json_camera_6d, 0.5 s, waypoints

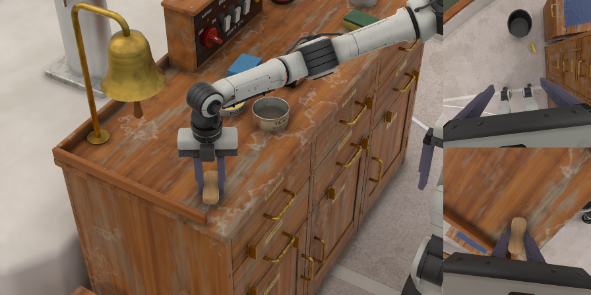R -24 94 1713, 4 75 66, 100 -2 -5, 35. L 459 92 1435, 4 75 66, -84 -33 43, 128. Camera 1226, -4 -75 -66
{"right": {"position": [-0.024, 0.094, 1.713], "rotation": [0.025, -0.662, 0.749, 0.999, -0.016, -0.047], "gripper": 0.035}, "left": {"position": [0.459, 0.092, 1.435], "rotation": [-0.541, 0.570, -0.618, -0.840, -0.332, 0.429], "gripper": 0.128}}

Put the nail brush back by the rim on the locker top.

{"right": {"position": [-0.024, 0.100, 1.717], "rotation": [0.025, -0.660, 0.751, 0.999, -0.015, -0.046], "gripper": 0.068}, "left": {"position": [0.459, 0.092, 1.435], "rotation": [-0.541, 0.571, -0.618, -0.840, -0.332, 0.429], "gripper": 0.128}}
